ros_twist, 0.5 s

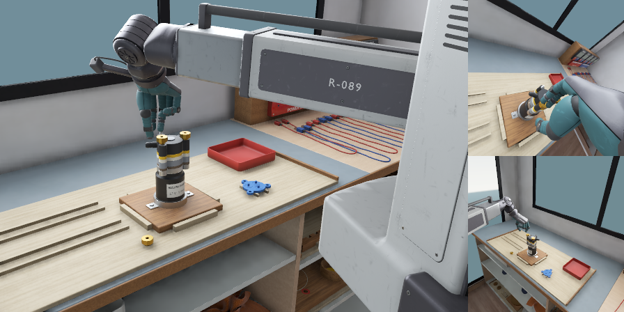R 567 371 232, 0 0 -100, 88 -47 0, 30, tips 14 25 121, 24 70 123, 6 70 123, -9 32 78, -18 32 70. Base. Camera -399 533 572, 87 -31 -38, -32 -95 3

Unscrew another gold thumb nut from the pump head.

twist: {linear: {x: 0.041, y: -0.031, z: 0.001}, angular: {x: 0.01, y: 0.00, z: -1.52}}
gripper: {position: 0.030}
thumb: {thumb_x: 0.000, thumb_y: 0.000, thumb_z: 0.000}
index: {index_x: 0.000, index_y: 0.000, index_z: 0.000}
middle: {middle_x: 0.000, middle_y: 0.000, middle_z: 0.000}
ring: {ring_x: 0.000, ring_y: 0.000, ring_z: 0.000}
little: {little_x: 0.000, little_y: 0.000, little_z: 0.000}
cmd_vel: {linear: {x: 0.000, y: 0.000}, angular: {z: 0.000}}
